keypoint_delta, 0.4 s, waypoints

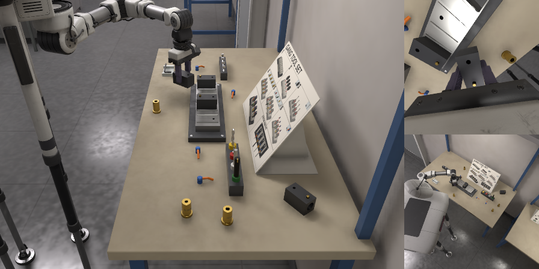R -75 635 1290, -1 100 1, -62 0 -78, 40. Base. Camera 1610, 0 57 82, 100 0 0

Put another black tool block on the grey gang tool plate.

R571503475473500502529500500 B500500500
